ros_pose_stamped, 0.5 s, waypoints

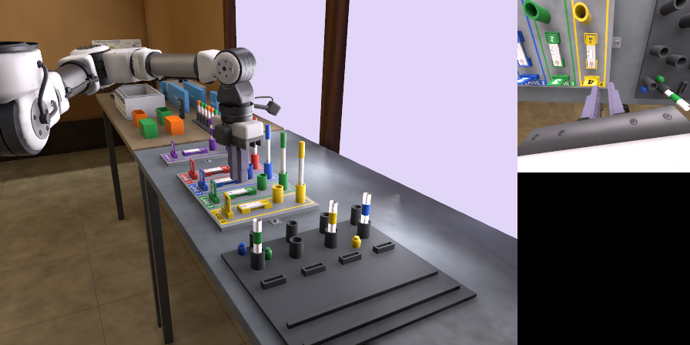R 632 -54 917, 1 0 -100, 2 -100 0, 15. Base. Camera 147 -703 1239, 60 72 -36, 77 -64 -1
pose: {position: {x: 0.6318, y: -0.0543, z: 0.9173}, orientation: {x: 1.000, y: 0.010, z: 0.004, w: 0.001}}
gripper: {position: 0.0152}
base: {forward: 0.0000, left: 0.0000, turn_left: 0.000}

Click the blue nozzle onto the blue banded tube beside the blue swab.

pose: {position: {x: 0.5549, y: -0.1607, z: 0.8700}, orientation: {x: 1.000, y: 0.010, z: 0.002, w: 0.003}}
